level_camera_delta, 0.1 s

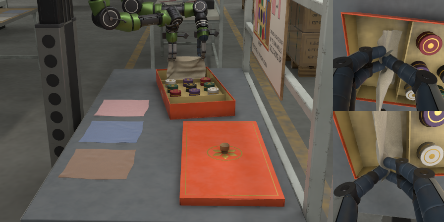R 16 526 2242, -1 100 7, 12 7 -99, 0, tips 0 -9 145, 12 1 147, -12 1 146. L 173 526 2260, 0 100 8, 12 8 -99, 0, tips 0 0 143, 12 -12 145, -12 -11 145. Base. Camera 1480, -1 34 94, 100 2 0

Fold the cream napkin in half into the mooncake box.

R499513513506500501500t500526485i500480489m500481490 L499512513506500501500t500481488i500516493m500515493 B500500500
